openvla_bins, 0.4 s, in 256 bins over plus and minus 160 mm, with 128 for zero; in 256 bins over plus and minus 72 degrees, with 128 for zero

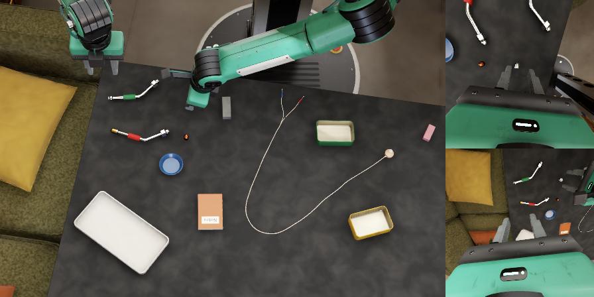R -273 -181 1687, -3 42 91, 100 0 3, 45. L -79 -128 1894, -25 27 93, 17 -93 32, 36. Camera 1718, 3 -42 -91

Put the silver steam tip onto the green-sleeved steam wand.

128 128 128 128 128 128 103 122 138 147 128 128 127 69
